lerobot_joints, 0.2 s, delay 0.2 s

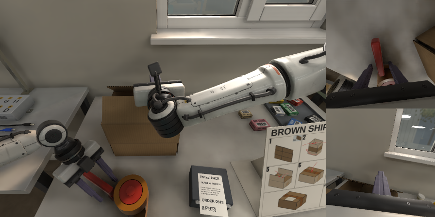R joints 101 11 -115 106 11 -80 -66, 614 33 307, 97 15 -17, 16 -99 0, 0. L joints 46 58 -67 109 89 -76 -77, 345 193 26, -21 -37 -90, 87 -49 0, 60. Torso joints 381. Base. Head 0 43. Camera 153 0 575, 73 0 -68, 0 -100 0
{"right_j1.pos": 101.1, "right_j2.pos": 10.7, "right_j3.pos": -114.9, "right_j4.pos": 106.4, "right_j5.pos": 11.1, "right_j6.pos": -79.7, "right_j7.pos": -66.4, "right_grip.pos": 0, "left_j1.pos": 46.2, "left_j2.pos": 58.3, "left_j3.pos": -66.9, "left_j4.pos": 108.5, "left_j5.pos": 89.4, "left_j6.pos": -75.5, "left_j7.pos": -76.6, "left_grip.pos": 47, "t1.pos": 380.7, "forward.pos": 0.0, "left.pos": 0.0, "turn_left.pos": 0.0, "pan.pos": -0.1, "tilt.pos": 42.9}

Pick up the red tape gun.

{"right_j1.pos": 101.1, "right_j2.pos": 10.7, "right_j3.pos": -114.9, "right_j4.pos": 106.4, "right_j5.pos": 11.0, "right_j6.pos": -79.7, "right_j7.pos": -66.3, "right_grip.pos": 0, "left_j1.pos": 45.7, "left_j2.pos": 58.1, "left_j3.pos": -67.1, "left_j4.pos": 108.2, "left_j5.pos": 88.7, "left_j6.pos": -74.8, "left_j7.pos": -76.8, "left_grip.pos": 15, "t1.pos": 380.7, "forward.pos": -0.1, "left.pos": 0.0, "turn_left.pos": 0.0, "pan.pos": -0.1, "tilt.pos": 42.9}
